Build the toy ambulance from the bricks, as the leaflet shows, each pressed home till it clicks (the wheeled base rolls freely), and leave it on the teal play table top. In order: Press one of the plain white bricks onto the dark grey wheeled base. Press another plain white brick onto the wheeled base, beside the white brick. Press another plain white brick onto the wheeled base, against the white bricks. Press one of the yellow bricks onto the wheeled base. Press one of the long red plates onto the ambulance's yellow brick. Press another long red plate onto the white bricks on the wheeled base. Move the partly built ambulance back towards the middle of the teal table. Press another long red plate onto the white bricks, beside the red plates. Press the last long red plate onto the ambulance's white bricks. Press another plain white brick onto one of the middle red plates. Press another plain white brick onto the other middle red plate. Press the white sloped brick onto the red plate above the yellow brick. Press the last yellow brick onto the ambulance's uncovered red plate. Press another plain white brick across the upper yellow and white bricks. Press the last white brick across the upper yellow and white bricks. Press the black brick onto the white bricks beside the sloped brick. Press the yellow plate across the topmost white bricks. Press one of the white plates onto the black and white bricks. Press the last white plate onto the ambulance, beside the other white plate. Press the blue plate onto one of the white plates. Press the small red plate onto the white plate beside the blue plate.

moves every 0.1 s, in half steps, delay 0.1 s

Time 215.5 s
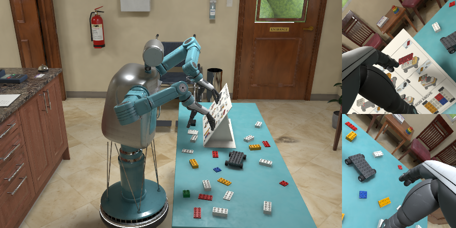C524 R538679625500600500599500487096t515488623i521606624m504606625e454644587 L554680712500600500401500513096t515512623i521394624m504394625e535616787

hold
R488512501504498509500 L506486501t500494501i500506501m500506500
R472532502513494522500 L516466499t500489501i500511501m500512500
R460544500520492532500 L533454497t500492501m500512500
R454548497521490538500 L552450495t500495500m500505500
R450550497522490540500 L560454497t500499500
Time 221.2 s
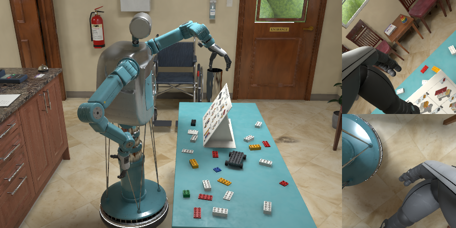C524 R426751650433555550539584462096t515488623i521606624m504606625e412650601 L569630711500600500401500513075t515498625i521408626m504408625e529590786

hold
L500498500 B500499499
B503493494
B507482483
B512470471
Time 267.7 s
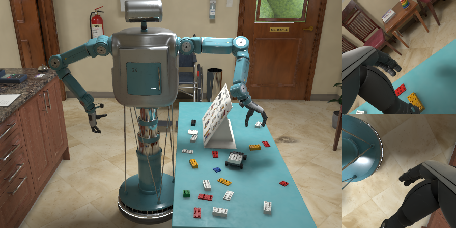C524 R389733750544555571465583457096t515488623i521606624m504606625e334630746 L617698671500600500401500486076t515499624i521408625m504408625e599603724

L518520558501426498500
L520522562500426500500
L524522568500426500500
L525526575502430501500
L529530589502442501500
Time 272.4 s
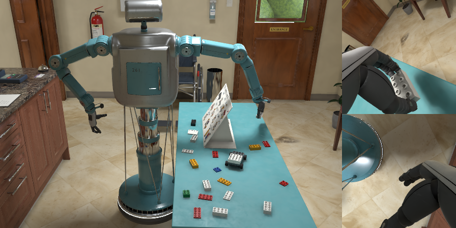C524 R389733750544555571465583457096t515488623i521606624m504606625e333629746 L648723762500600500454500411057t515489625i520417625m503417625e599613732

R500460500e498460504 L501460498e502458505
R500448500e496452503 L500448500e502446501
R500454500e498456504 L500454500e501452503
R500460500e501460503 L500458500t502462490i500527495m501515497e500458504
R500462500e503462504 L499462502e501460507
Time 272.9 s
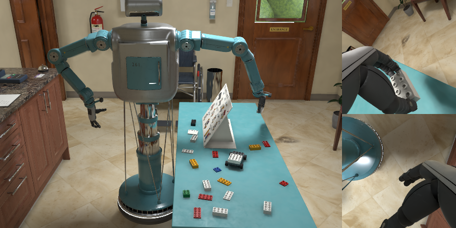C524 R389722750544555571465583457096t515488623i521606624m504606625e333618747 L648712762500600500454500411057t515489625i520417625m503417625e599601733

R500456500e500456504 L500456500e499456506
R500456500e500456504 L499456502e501454507
R500456500e500456504 L500456500e500454504
R500462500e503464504 L500464500e499462506
R500476500e504474504 L501476498e499476511
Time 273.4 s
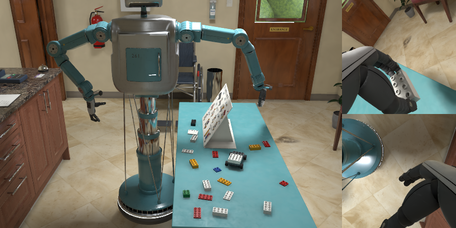C524 R389710750544555571465583457096t515488623i521606624m504606625e333606748 L648700762500600500454500411057t515489624i521417625m504417625e599590735

hold
hold
hold
hold
L500498500
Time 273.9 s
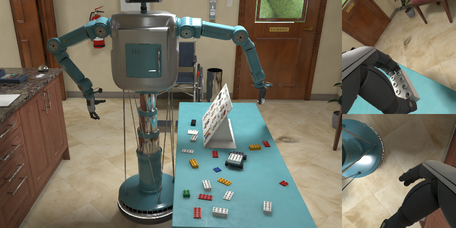C524 R389708750544555571465583457096t515488623i521606624m504606625e334605748 L648699762500600500454500411057t515489624i521417625m504417625e599589736

B497500499
B486501499
B472502499
B463503498
B465503498
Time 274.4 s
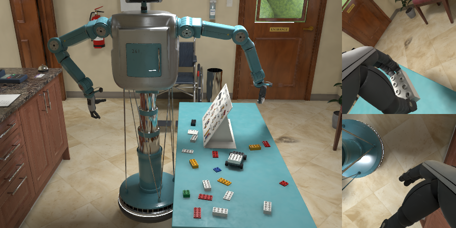C524 R389708755544555571465584458096t515488623i521606624m504606625e334605754 L649698767500600500453500411057t515489624i521417625m504417625e600589741

B478502499
hold
hold
hold
hold
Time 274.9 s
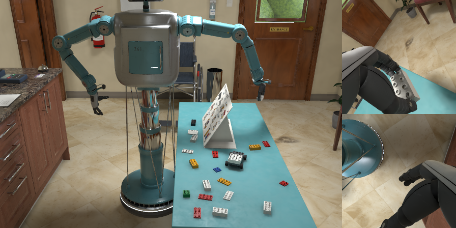C524 R391708766545555571465583457096t515488623i521606624m504606625e336605765 L650698776500600500453500412057t515489624i521417625m504417625e601588750

hold
hold
hold
hold
hold
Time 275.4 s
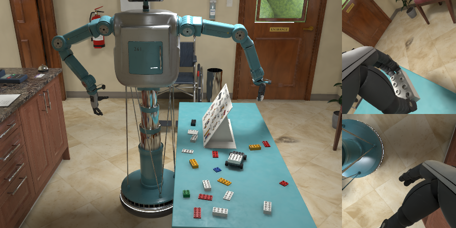C524 R391708766545555571465583457096t515488623i521606624m504606625e336605765 L650698776500600500453500412057t515489624i521417625m504417625e601589750

hold
R500508500e500508500 L500508500e500508500
R500524500e499522497 L500522500e501524498
R500538500e500538496 L500538500e499538497
R500548500e502548496 L500550500e498550499
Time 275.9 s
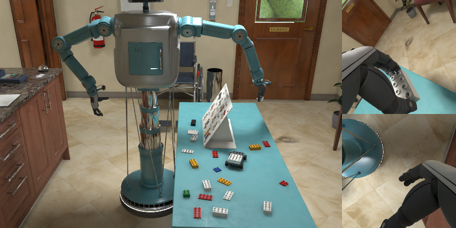C524 R391711767545555571465583457096t515488623i521606624m504606625e336607764 L650701777500600500453500412057t515489624i521417625m504417625e601591750

R500554500e504552497 L500554500e497556501
R500550500e502546496 L500548500e498550499
R498538499e500538496 L500538500e500538496
R498536499e497536496 L500536500e501538494
R500540500e498540495 L500540500e499542493
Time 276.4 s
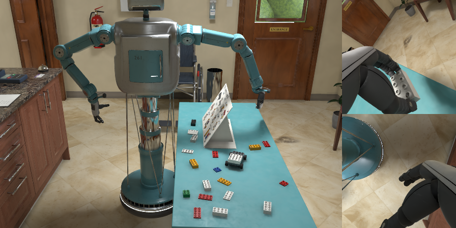C524 R391724767545555571465583457096t515488623i521606624m504606625e336621763 L650714777500600500453500412057t515489624i521417625m504417625e601606750

R500542500e498540495 L500542500e499542493
R500538500e498538495 L501538498e500538491
R500528500e495530493 L500528500e502530487
R500514500 L500514500
L500504500
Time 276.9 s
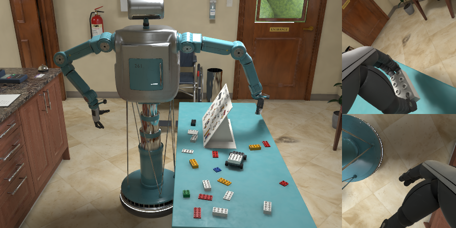C524 R391733767544555571465583457096t515488623i521606624m504606625e336629762 L650723777500600500453500412057t515489624i521417625m504417625e601614748

hold
hold
hold
L493496470500504500500
L485492436500510500500
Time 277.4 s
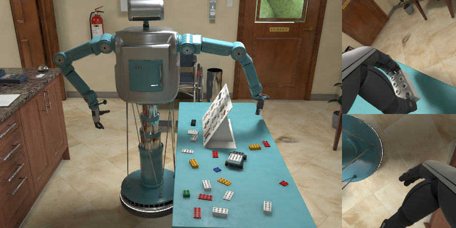C524 R391733766545555571465583457096t515488623i521606624m504606625e335630762 L650724776500600500453500412057t515489624i521417625m504417625e601613747

L480488407500516500500
L476486392500520500500
L476484383500526500500
L475484380500530500500
L475484380500530500500
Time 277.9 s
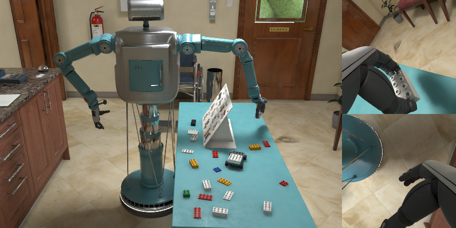C524 R391733766545555571465583457096t515488623i521606624m504606625e335630762 L645720753500600500440500420057t515489624i521417625m504417625e601607741

L473484381499532502500
L473484381499534502500
L475484382500536500500
L475484382500538500500
L475484380499538502500
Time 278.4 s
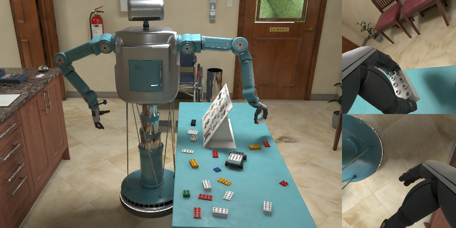C524 R391733767545555571465583457096t515488623i521606624m504606625e335630762 L638716721500600501418500442057t515489624i521417625m504417625e601606739

L474484379497540501500
L474484379498540499500
L475484382500538500500
L475484382500538500500
L475484380498538499500
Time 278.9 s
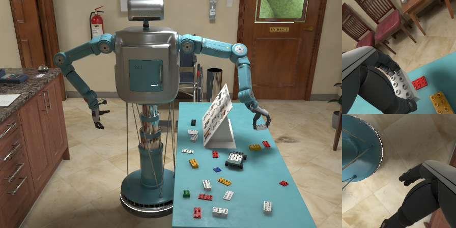C524 R391733767545555571465583457096t515488623i521606624m504606625e335630762 L631711689500600501403500475057t515489624i521417625m504417625e600618739

L475484380498538499500
L474484379497536501500
L468486385498536499500
L446504412498534499500
L418528445498532499500
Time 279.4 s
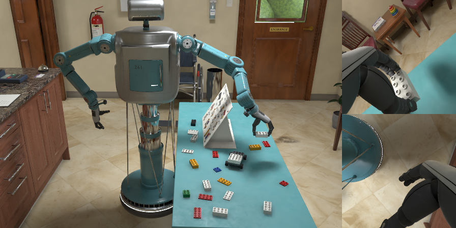C524 R391733767545555571465583457096t515488623i521606624m504606625e335630762 L624707658500600501400500508057t515489624i521417625m504417625e593634729

R500500500 L402546477500530500500
L398554498500526500500
L408556505499520502500
L425554507499516502500e485526504
L450548506499510502500
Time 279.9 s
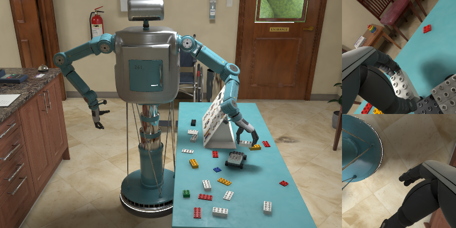C524 R391733766545555571465583457096t515488623i521606624m504606625e335630762 L600717651500600500406500533057t515489624i521417625m504417625e587643727

L470542503
L488526501500502500500
hold
hold
hold
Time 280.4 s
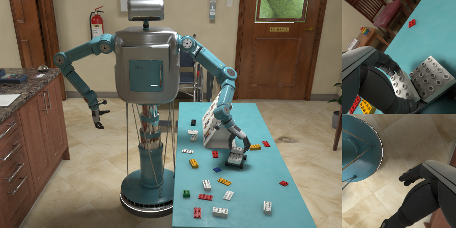C524 R391733766545555571465583457096t515488623i521606624m504606625e335630762 L592726652500600500407500538057t515489624i521417625m504417625e584647726

L498504504
L499510506
L500516504
L499518502
L496518498
L497516496
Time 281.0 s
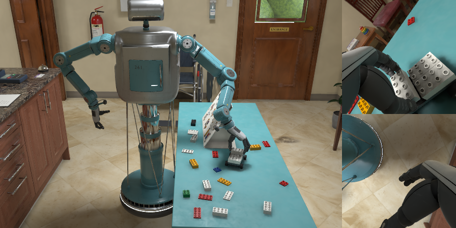C524 R391733766545555571465583457096t515488623i521606624m504606625e335630762 L592729652500600500407500538057t515489624i521417625m504417625e583649726

L500512496
L501510498
L500512500
L499514502
L499518502
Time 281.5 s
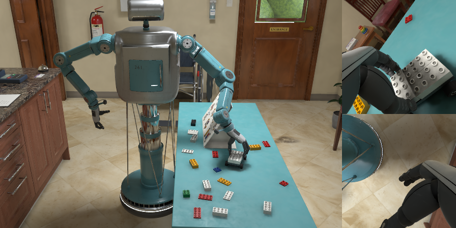C524 R391733766545555571465583457096t515488623i521606624m504606625e335630762 L592732652500600500407500538057t515489624i521417625m504417625e581651725

L501526503
L500532504
L500538504
L499534506
hold
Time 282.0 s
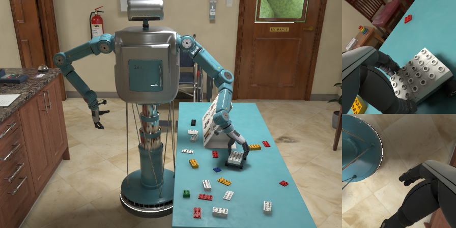C524 R391734767545555571465583457096t515488623i521606624m504606625e335630762 L592734651500600499407501537057t515491624i521419625m504418624e580652725

hold
L500516509t502477497i500514498m500507499
L500504509t500498500i500501500m500501500
L497502505t500501500i500499500m500499500
L496500503t500501500i500499500m500499500
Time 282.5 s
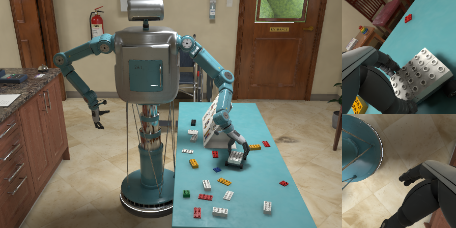C524 R391734766545555571465583457096t515488623i521606624m504606625e335630762 L592734652500600500407500538059t515492624i521418625m504418624e580652725

Lt500501500i500499500m500498500
Lt500502500i500498500m500498500
L500500500t500507499i500493500m500492500
Lt500507500i500489500m500491501
Lt500504500i500494500m500494500
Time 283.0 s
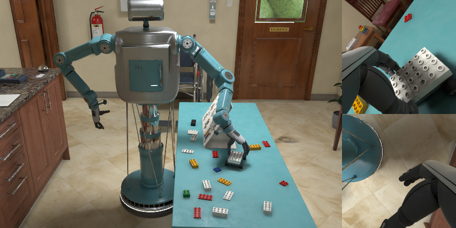C524 R391733766545555571465583457096t515488623i521606624m504606625e335630762 L592734652500600500407500538068t515496624i521414625m504413624e580651726

L500498500t500500501m500499500
L500486500
L500472500
L502462501
L500462500t500499500
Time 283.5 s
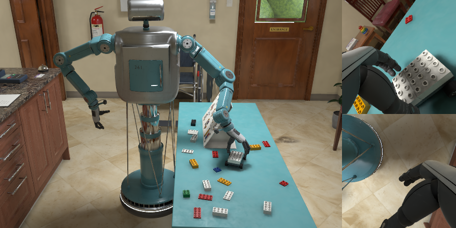C524 R391733766545555571465583457096t515488623i521606624m504606625e335630762 L592729652500600500407500538076t515499624i521407625m504408625e583649727

L500476500
hold
hold
hold
Lm500501500
Lt500504500i498496501m500512499
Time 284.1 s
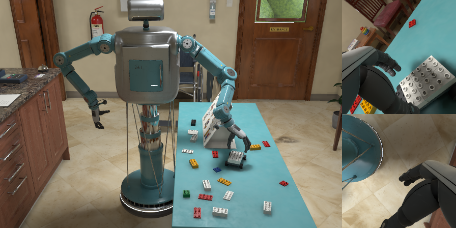C524 R391733766545555571465583457096t515488623i521606624m504606625e335630762 L592725652500600500407500538075t515498625i521407625m504408625e584648727

Lt500508500i496491500m501537481
Lt500512499i495489499m502543463
Lt500510498i496492498m502531459
hold
Lm501503489
